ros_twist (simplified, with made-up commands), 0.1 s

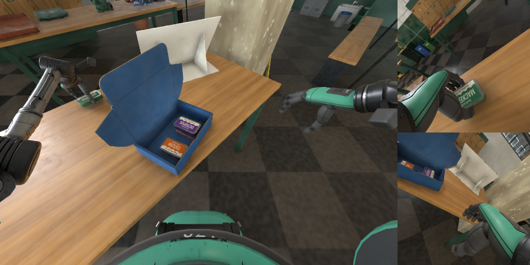R 419 -303 951, 11 8 -99, 81 57 13, 76, tips 15 1 124, 21 92 125, 4 93 126, -13 92 121, -27 94 107. L 659 530 838, 1 -1 -100, -69 -73 0, 54, tips 16 -11 125, 20 -79 125, 4 -79 125, -13 -79 122, -28 -79 109. Base. Head 0 46. Camera 143 0 1264, 58 0 -81, 0 -100 0

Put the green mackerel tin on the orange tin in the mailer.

right_twist: {linear: {x: 0.000, y: 0.000, z: 0.000}, angular: {x: 0.00, y: 0.00, z: 0.00}}
right_gripper: {position: 0.076}
right_thumb: {thumb_x: 0.000, thumb_y: 0.000, thumb_z: 0.000}
right_index: {index_x: 0.000, index_y: 0.000, index_z: 0.000}
right_middle: {middle_x: 0.000, middle_y: 0.000, middle_z: 0.000}
right_ring: {ring_x: 0.000, ring_y: 0.000, ring_z: 0.000}
right_little: {little_x: 0.000, little_y: 0.000, little_z: 0.000}
left_twist: {linear: {x: -0.005, y: -0.007, z: 0.150}, angular: {x: 0.00, y: 0.00, z: 0.00}}
left_gripper: {position: 0.039}
left_thumb: {thumb_x: 0.000, thumb_y: 0.000, thumb_z: 0.000}
left_index: {index_x: 0.000, index_y: 0.000, index_z: 0.000}
left_middle: {middle_x: 0.000, middle_y: 0.000, middle_z: 0.000}
left_ring: {ring_x: 0.000, ring_y: 0.000, ring_z: 0.000}
left_little: {little_x: 0.000, little_y: 0.000, little_z: 0.000}
cmd_vel: {linear: {x: 0.000, y: 0.000}, angular: {z: 0.00}}
head: {pan: 0.00, tilt: 0.00}
